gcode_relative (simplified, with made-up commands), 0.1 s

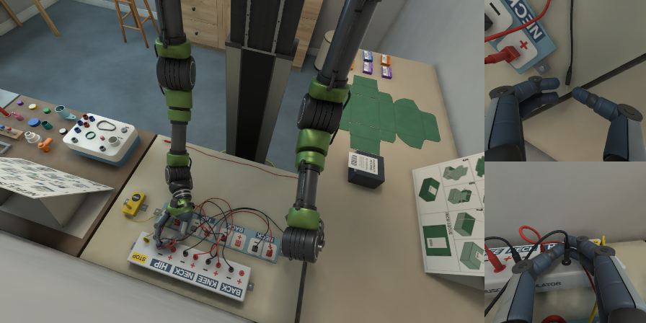R 581 -114 71, 99 -8 -7, -8 -100 4, 0, tips 0 -7 143, 12 7 146, -12 10 147. L 458 302 45, 1 0 -100, -78 62 0, 17, tips 0 18 129, 12 -16 131, -12 -16 131. Base. Camera 664 124 810, -52 -10 -85, -28 96 6

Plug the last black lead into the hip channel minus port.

T1 G91 G1 X1.1 Y0.6 Z2.6
T2 G91 G1 X0.7 Y0.3 Z-0.5 A0.0 B0.0 C0.0 S16.8
